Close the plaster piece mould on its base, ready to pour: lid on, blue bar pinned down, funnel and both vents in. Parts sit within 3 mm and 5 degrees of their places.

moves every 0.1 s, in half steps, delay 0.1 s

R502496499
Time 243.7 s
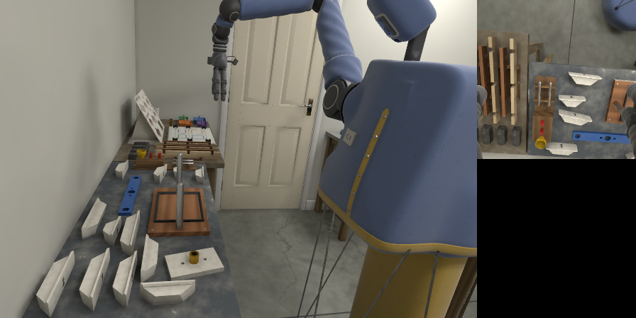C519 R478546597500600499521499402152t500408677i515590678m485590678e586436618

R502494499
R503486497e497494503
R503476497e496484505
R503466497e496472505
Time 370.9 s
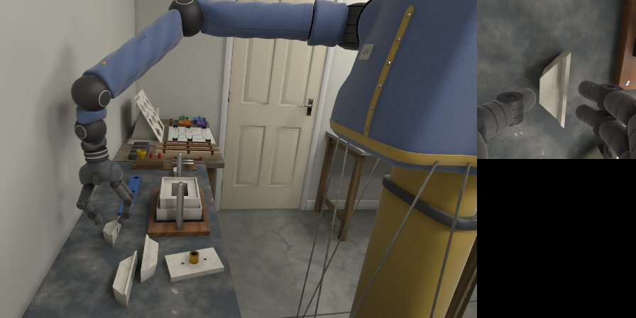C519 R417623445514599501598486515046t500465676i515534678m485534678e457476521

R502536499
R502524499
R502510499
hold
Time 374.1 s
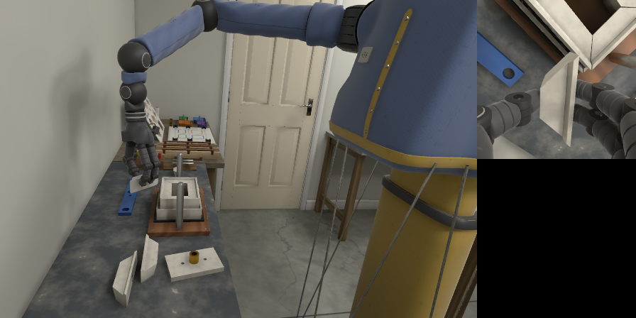C519 R433600473509599490576486436028t500474676i515524678m485525677e467468568

R592486526499566498500
R592496514499562498500e532520563
R588506504499556498500
R570514495501546498500
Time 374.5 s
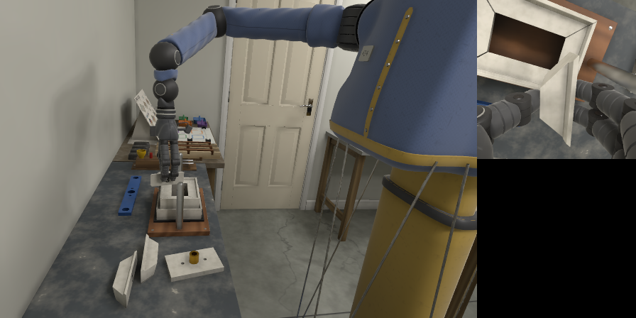C519 R454598478504599486535485407028t500474676i515524678m485525677e476473587

R552524492501534498500
R529520492498518499500
R514518496
R506510500501500498500
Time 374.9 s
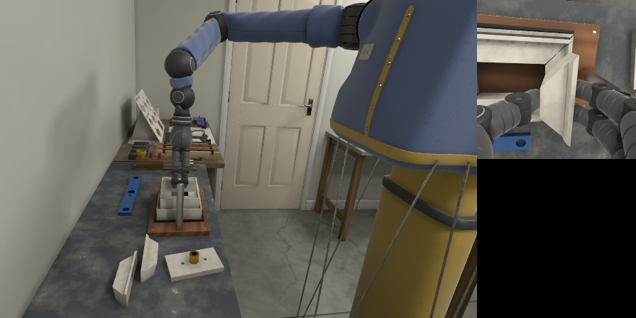C519 R461603477502599485519485403028t500474676i515524678m485525677e477477589

hold
R502496499500500500500
hold
hold
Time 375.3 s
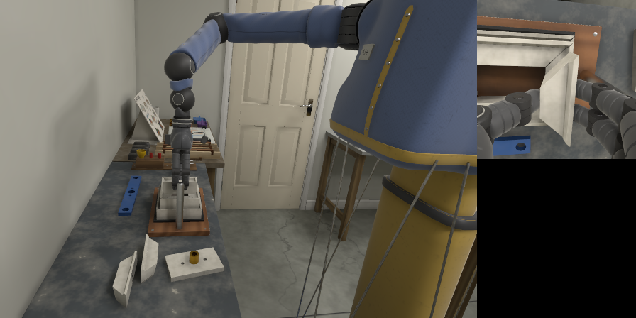C519 R461604477502599485519485403028t500474676i515524678m485525677e477478589

R502506499498500499500
R502516499497502497500
R502522499
R502520499e500510500
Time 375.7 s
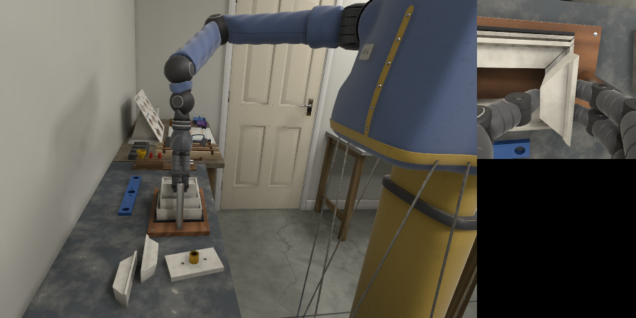C519 R461606477504599484518483403028t500474676i515524678m485525677e478480589

R503510497
hold
R504496499
hold
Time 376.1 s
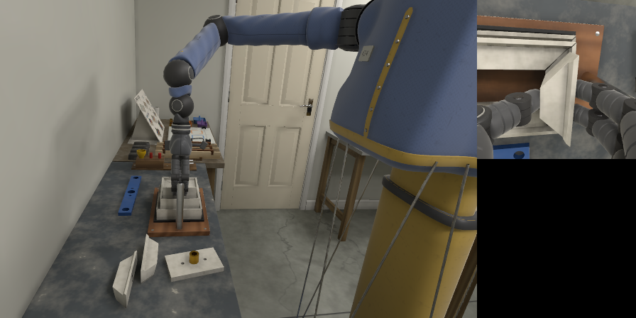C519 R461609477504599483518483403028t500474676i515524678m485525677e477481588

hold
hold
Rt500513496i500489497m500490497
Rt500500501i500499500m500499500
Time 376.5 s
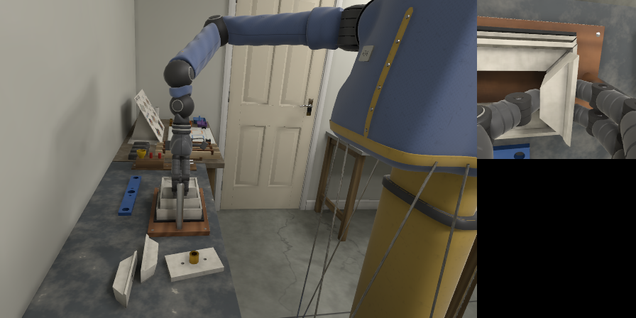C519 R461609477504599483518483403028t500474676i515524678m485525677e477481589

Rt500499500i500501500m500501500
Rt500498500i500503500m500503500
Rt500497499i500504500m500504500
Rt500494500i500507500m500506500
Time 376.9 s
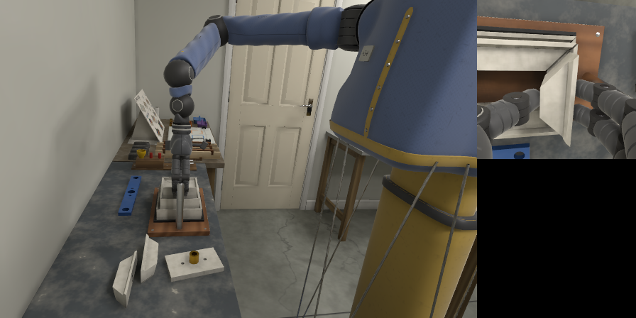C519 R461609477504599483518483403033t500472676i515527678m485527678e477481589

hold
Rm500504500
Rt500498500
hold
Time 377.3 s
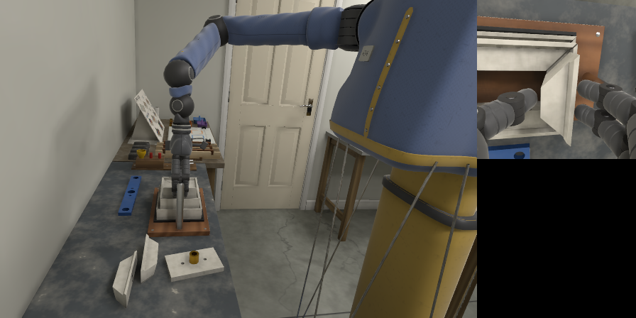C519 R461609477504599483518483403044t500466676i515533678m485533678e477481589

R502494499
R502486499
R501474496
R503460497
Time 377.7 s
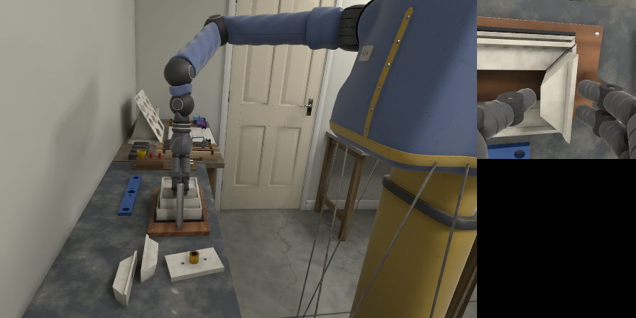C519 R461607477504599483518483403046t500465676i515533678m485534678e478480589

R502458499
R501468498
R502482499
R502490499
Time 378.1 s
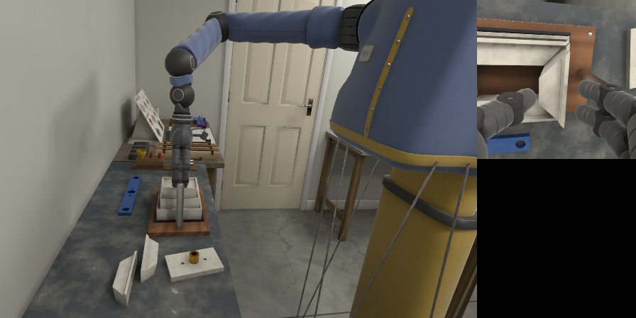C519 R461600477503599483518483403046t500465676i515533678m485534678e478477590

hold
hold
hold
R502488499t500501500i500498500m500499500
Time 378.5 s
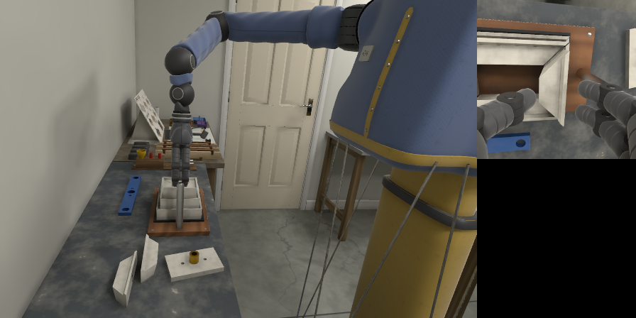C519 R461600477504599483518483403046t500465676i515533678m485534678e478477590

R499476496500498500500t500506499i500494499m500495499
R491460489502488501500t500502500i500498500m500498500e493472490
R479452479504474501500t500507499i500494499m500494499
R460456464505458504500t500498501i500502501m500501501
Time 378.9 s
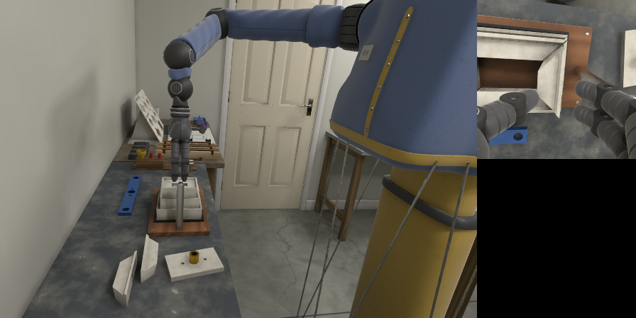C519 R459594476504599484524484404039t500469676i515530678m485531678e478474589

R450472448507446504500i500502500
R446488435509440505500e451472395
R452504426510436507500m500501500e450478382
R464518421508436509500e457488382
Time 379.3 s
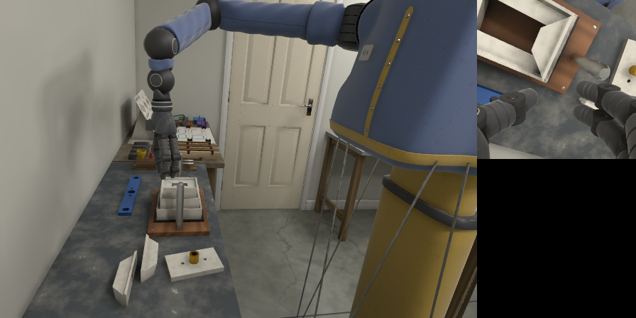C519 R449590465507599491559489420041t500467677i515531678m485531678e469467574

R475528418508436509500
R488534418506436510500
R499540416503436511500
R512550414503436511500
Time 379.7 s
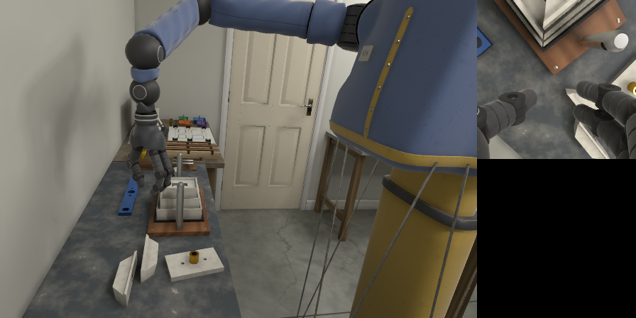C519 R444598446502600499592497462042t500467677i515531678m485531678e460466543

R522556415501436511500e484520402
R534558418501438511500e488520409
R537558427499444510500e493530421
R534554447498456508500e496532447
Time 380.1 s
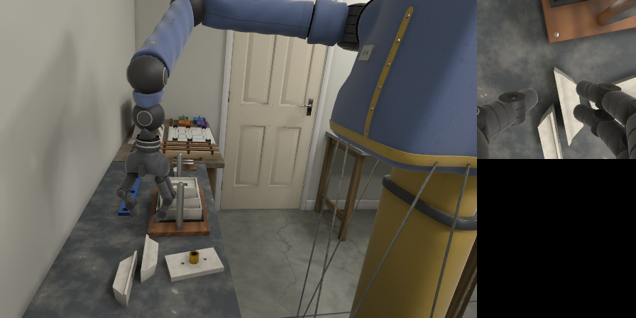C519 R448609431497600500600503501042t500467677i515531678m485531678e457469527

R528548466498468506500
R518532482497484503500
R510524493
R505512497
